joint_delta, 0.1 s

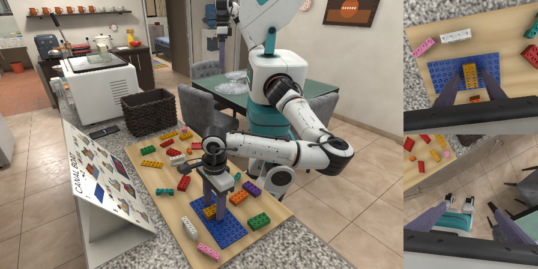R joints 150 36 -99 110 -36 100 -106, 275 -131 333, 0 0 -100, 0 -100 0, 128. L joints 123 107 -116 108 83 -98 38, 291 551 37, 0 1 -100, 59 -81 0, 58. Torso joints 397. Base. Camera 275 1017 601, 9 -85 -52, -100 -8 -3

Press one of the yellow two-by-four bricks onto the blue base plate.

L500500500500500500500520 B500500500
